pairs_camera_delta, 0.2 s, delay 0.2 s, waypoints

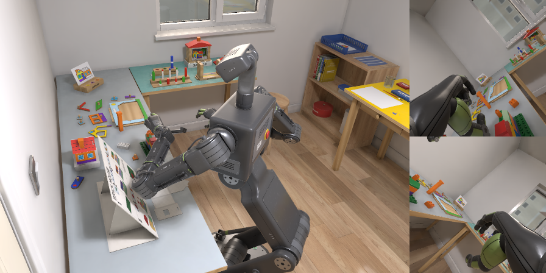R -13 -86 1909, -45 26 85, -60 -79 -8, 55, tips 15 12 124, 24 81 125, 6 81 125, -10 40 66, -22 39 60. L -260 -47 1729, -34 27 90, 30 94 -17, 28, tips 16 -17 106, 16 -76 108, 7 -44 74, -10 -40 66, -22 -39 59. Base. Camera 1109, 3 -83 -56

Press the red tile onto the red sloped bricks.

done
